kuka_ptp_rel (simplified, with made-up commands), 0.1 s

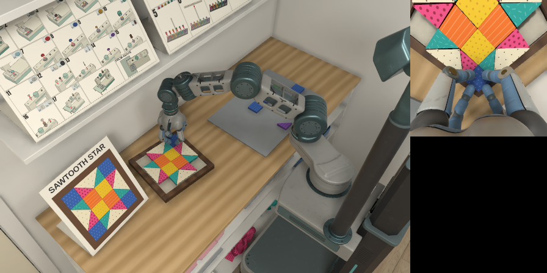R joints 24 -53 54 62 0 64 38, 655 180 52, 0 0 -100, 99 -15 0, 29, tips 0 -24 158, 23 0 158, 0 25 158, -25 0 158. Torso joints 531. Base. Camera -102 852 1229, 43 -49 -76, -76 -65 -1

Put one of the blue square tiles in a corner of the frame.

PTP_REL {A1 -0.05, A2 0.06, A3 0.12, A4 -0.03, A5 0.03, A6 -0.08, A7 -0.03}
GRIP(14.2)
